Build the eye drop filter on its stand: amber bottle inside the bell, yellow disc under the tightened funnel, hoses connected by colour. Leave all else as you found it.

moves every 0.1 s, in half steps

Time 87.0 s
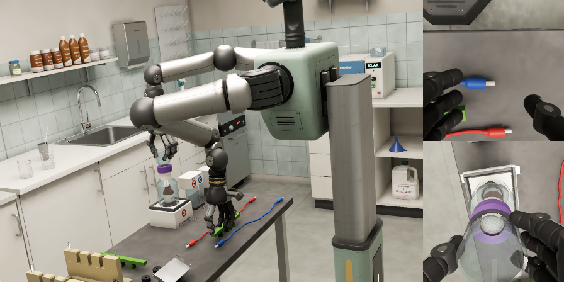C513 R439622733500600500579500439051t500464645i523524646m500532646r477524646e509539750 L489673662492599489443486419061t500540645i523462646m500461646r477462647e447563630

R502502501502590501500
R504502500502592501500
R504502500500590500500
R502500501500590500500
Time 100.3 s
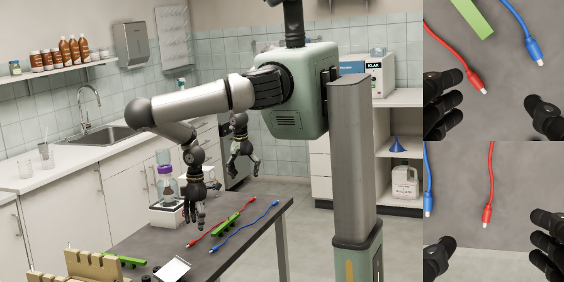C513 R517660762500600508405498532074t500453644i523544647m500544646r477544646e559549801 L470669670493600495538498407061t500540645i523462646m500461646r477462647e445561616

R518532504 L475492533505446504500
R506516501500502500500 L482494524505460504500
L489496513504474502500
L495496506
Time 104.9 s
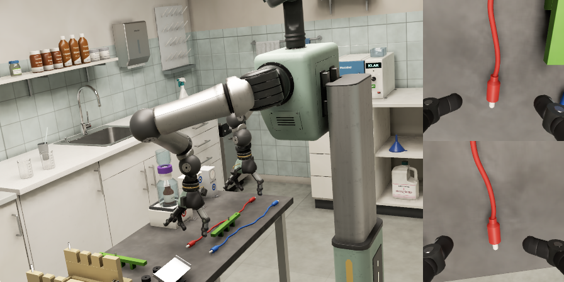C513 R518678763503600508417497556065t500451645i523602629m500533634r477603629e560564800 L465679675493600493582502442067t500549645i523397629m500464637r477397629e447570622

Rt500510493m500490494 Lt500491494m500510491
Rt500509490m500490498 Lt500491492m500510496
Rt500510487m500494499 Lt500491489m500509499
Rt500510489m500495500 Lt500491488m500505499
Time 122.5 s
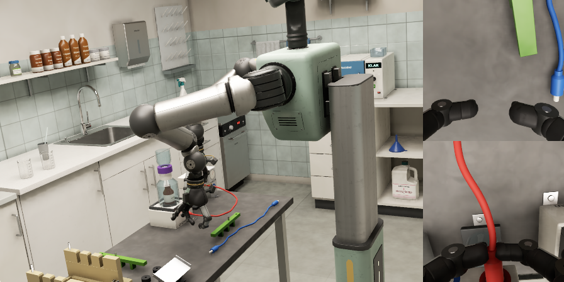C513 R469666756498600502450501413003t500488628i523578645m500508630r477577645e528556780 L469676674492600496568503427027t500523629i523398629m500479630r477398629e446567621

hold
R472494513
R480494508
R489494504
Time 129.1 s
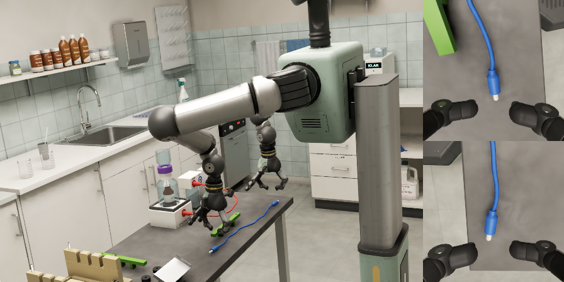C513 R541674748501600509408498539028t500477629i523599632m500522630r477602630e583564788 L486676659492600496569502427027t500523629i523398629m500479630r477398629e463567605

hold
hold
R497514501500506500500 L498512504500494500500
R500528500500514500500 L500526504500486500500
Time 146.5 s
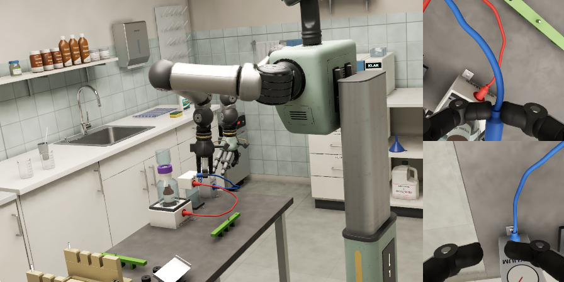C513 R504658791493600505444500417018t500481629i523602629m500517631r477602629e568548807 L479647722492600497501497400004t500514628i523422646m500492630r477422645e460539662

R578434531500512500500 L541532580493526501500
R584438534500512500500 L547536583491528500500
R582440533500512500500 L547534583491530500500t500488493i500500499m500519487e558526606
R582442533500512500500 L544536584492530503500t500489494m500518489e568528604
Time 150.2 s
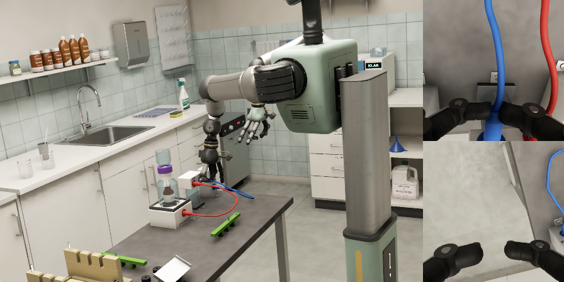C513 R536634805494600506431500428018t500481629i523602629m500517631r477602629e606535817 L479667766483598489454483413002t500512628i523422645m500492630r477422645e494562708

L485494504
R499498497 L480492506
L479494507
L473494509501500503500
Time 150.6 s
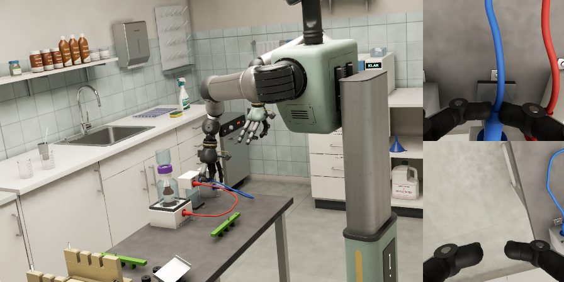C513 R536634805494600506431500428018t500481629i523602629m500517631r477602629e606535817 L478667766484598489454483413002t500512628i523422645m500492630r477422645e496562709

L471492510
L468492511
L465494512
L463494513
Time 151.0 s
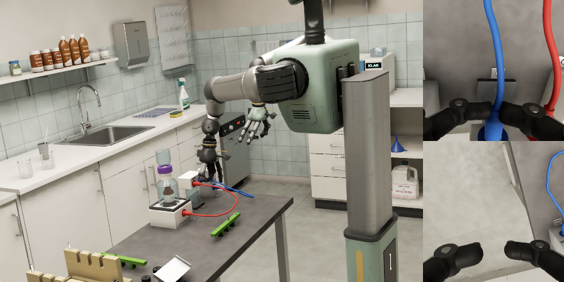C513 R536634805493600506431500428018t500481629i523602629m500517631r477602629e606535817 L477667767483598489454482413002t500513628i523422645m500492630r477422645e498564710

hold
L471492510
L480494506
L488494501
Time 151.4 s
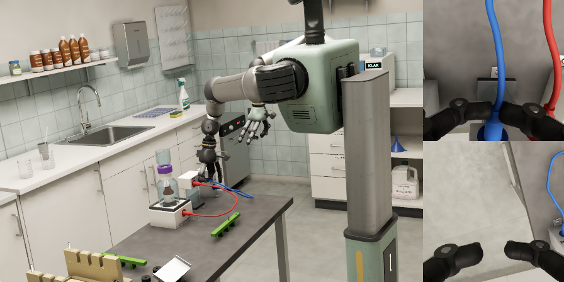C513 R536634805494600506431500428018t500481629i523602629m500517631r477602629e606535817 L477667767483598489454482413002t500513628i523422645m500492630r477422645e497563710

L495494497
L503494495
L505494494
L506494492
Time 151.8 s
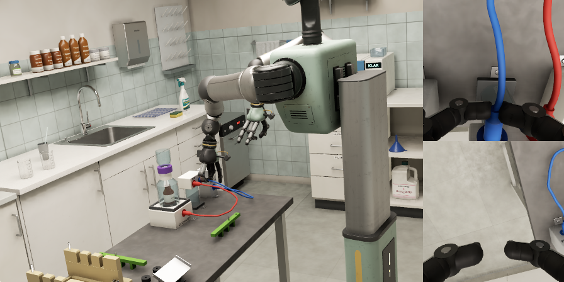C513 R535635806494600506431500428018t500481629i523602629m500517631r477602629e606535817 L477667767483598489454482413002t500512628i523422645m500492630r477422645e494562709

L508494493
hold
hold
hold
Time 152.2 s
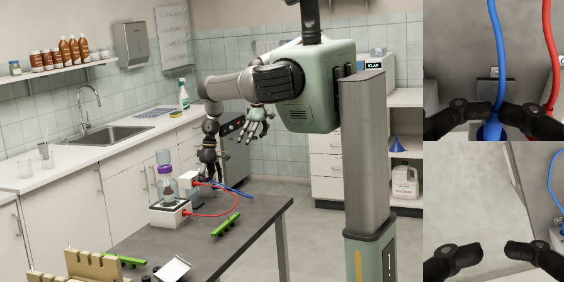C513 R535634806494600506431500428018t500481629i523602629m500517631r477602629e606535817 L477667767483598489454482413002t500512628i523422645m500492630r477422645e494561708

L503496495
Lt500478483m500534469
hold
hold
Lt500479484i500499500m500533470r500499499
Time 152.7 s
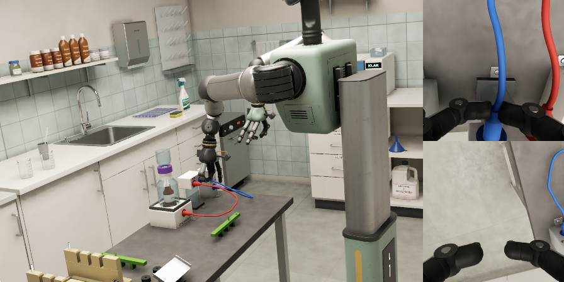C513 R536634806494600506431500428018t500481629i523602629m500517631r477602629e606535817 L477667767483598489454482413002t500512628i523422645m500492630r477422645e495562708

Lt500487491i500491496m500522483r500491495
Lt500500498i500484491m500502496r500484491
Lt500506501i500481489m500491500r500482489
Lt500507501i500484489m500490500r500485489
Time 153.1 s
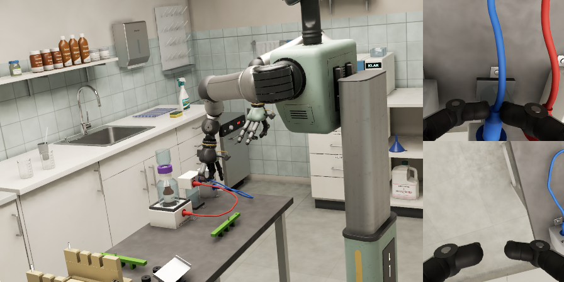C513 R536634806494600506431500428018t500481629i523602629m500517631r477602629e606535817 L477667766483598489454482413009t500515628i523406636m500488630r477407637e495561708

Lt500506501i500489492m500490500r500489491
Li500494495m500495501
Lt500501500m500499500
L503494495m500501500
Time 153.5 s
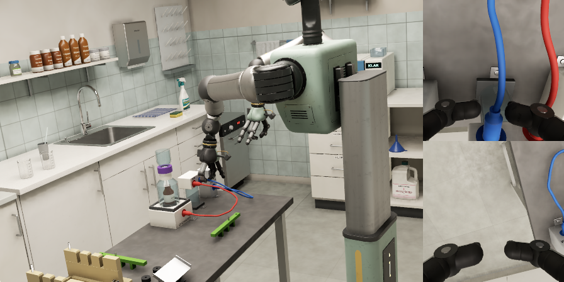C513 R536634806494600506431500428018t500481629i523602629m500517631r477602629e606535817 L477667766483598489454482413020t500519629i523398630m500481630r477398630e494561708

L511484490500502500500m500502500
L515472487
L516462485503502499500
L518454482506504496500
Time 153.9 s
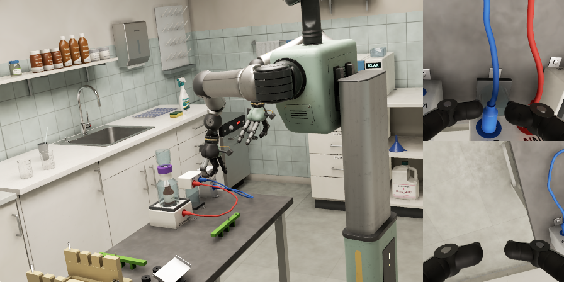C513 R536634806494600506431500428018t500481629i523602629m500517631r477602629e606535817 L480660765483598491453484413018t500519629i523398630m500483630r477398629e490557706

L527450471511502492500
L536450462514500489500
L539456461514500489500
L534468466511500492500
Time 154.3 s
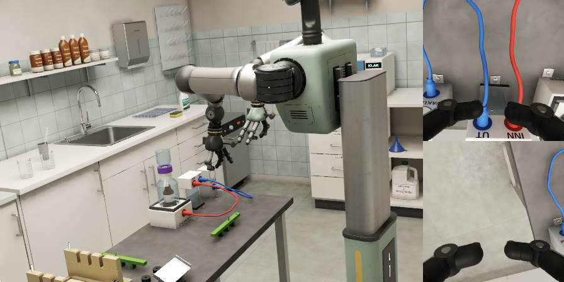C513 R535634805494600506431500428018t500481629i523602629m500517631r477602629e606535817 L488651758490599501451496413018t500519629i523398630m500483630r477398629e477549694

L526476475507500495500
L516484485504500495500
L508492493
Le500494500
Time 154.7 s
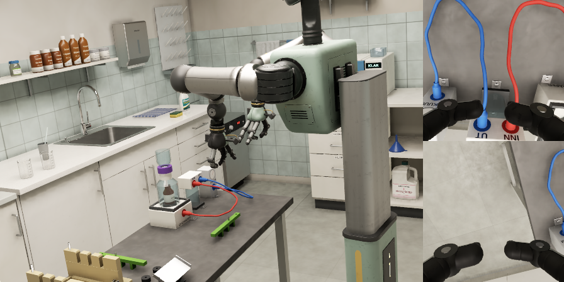C513 R536634806494600506431500428018t500481629i523602629m500517631r477602629e606535817 L491648755492600504451499413018t500519629i523398630m500483630r477398629e473548689

hold
hold
Rt500497500m500503500 L504492482t500503500m500496500
Rt500493500m500506500 L510480465t500506500m500493500
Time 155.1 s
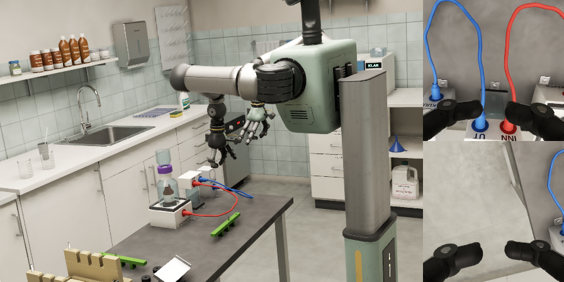C513 R536634806494600506431500428020t500481629i523602629m500518631r477602629e606535817 L491647753492600503451499413020t500520629i523398630m500482630r477398629e473546688

Rt500490501m500509500 L514466443502500501500t500510500m500490500e481460466
Rt500488501m500511500 L521458424t500512501m500489500e476446453
Rt500488503m500512503 L525450412t500512503m500488503e477446447
Rt500487507m500512507 L525450412t500513508m500488508e483442447
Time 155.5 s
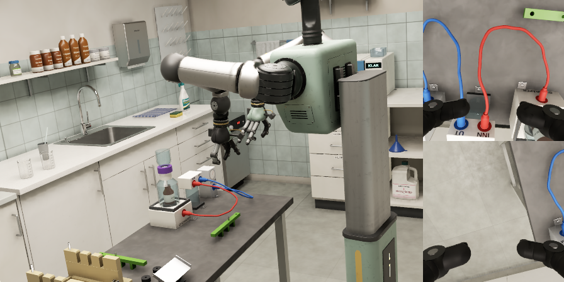C513 R536634805494600506431500428044t500469631i523602629m500531632r477602629e606535817 L496638737492600505451500413045t500532630i523398630m500469632r477398629e468536678

Rt500488510m500512511 L522452417t500512511m500488512e489444450
Rt500492509 L519460429t500508509m500492509e489462455
L515470447
L510480465
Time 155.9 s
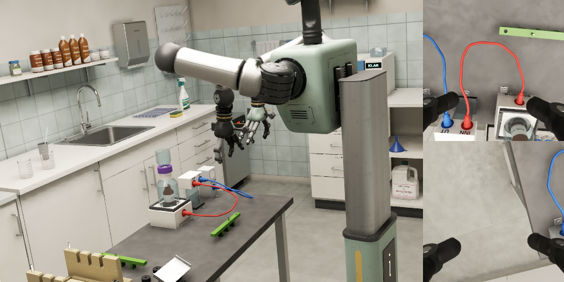C513 R536634805494600506431500428065t500459640i523602629m500541642r477602629e606535817 L499630724492600505452500412065t500542640i523398630m500459642r477398629e465527668

L504490482
L502496492
hold
Rt500499499 L501500498t500500499
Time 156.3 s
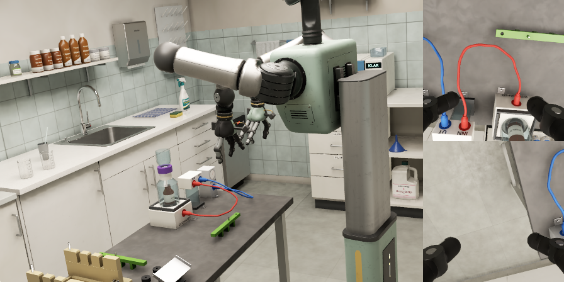C513 R536634806494600506431500428065t500458641i523602629m500541642r477602629e606535817 L500629722492600504452500412065t500542641i523398630m500459642r477398629e465526667

Rt500499500
Rt500499500
Lt500501500
L503498499
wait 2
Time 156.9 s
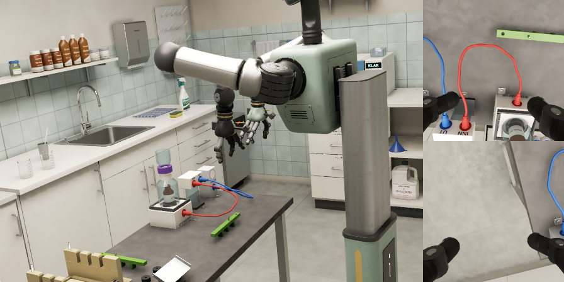C513 R536634806494600506431500428066t500457641i523602629m500541642r477602629e606535817 L500629723492600504452500412066t500543641i523398630m500459642r477398629e465526667

hold
hold
hold
hold
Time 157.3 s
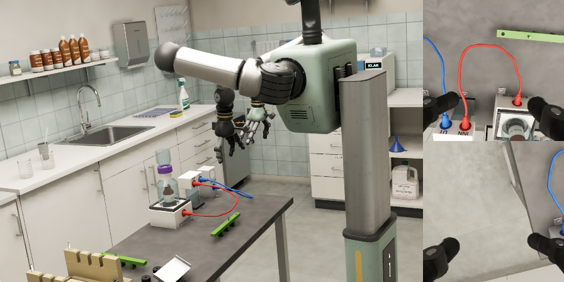C513 R536634806494600506431500428066t500457641i523602629m500541642r477602629e606535817 L500629723492600504452500412066t500543641i523398630m500459642r477398629e465526667

hold
hold
hold
hold
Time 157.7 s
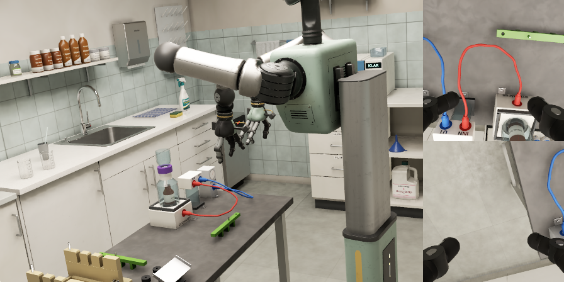C513 R536634806494600506431500428066t500457641i523602629m500541642r477602629e606535817 L500629723492600504452500412066t500543641i523398630m500459642r477398629e465526667

done
